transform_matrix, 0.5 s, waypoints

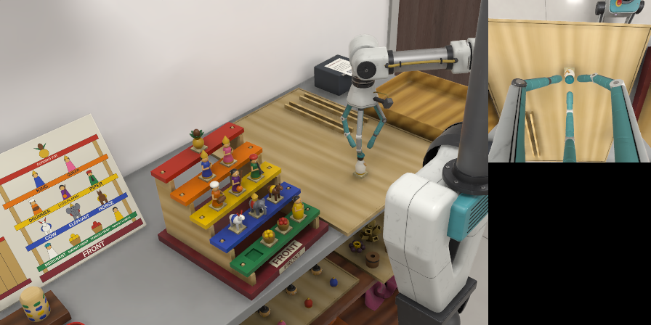R 473 -431 111, 0 0 -100, 52 86 0, 37, tips 0 -25 199, 22 12 199, -21 13 200. Base. Camera -304 687 1028, 62 -54 -57, -70 -71 -9
matrix: -0.856 0.516 -0.002 0.473 0.516 0.856 0.004 -0.431 0.004 0.002 -1.000 0.111; gripper: 0.037; thumb: 0.000 -0.025 0.199; index: 0.022 0.012 0.199; middle: -0.021 0.013 0.200
base: 0.000 0.000 0.000

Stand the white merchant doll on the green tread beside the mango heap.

matrix: -0.856 0.517 0.004 0.474 0.517 0.856 -0.001 -0.431 -0.004 0.001 -1.000 0.077
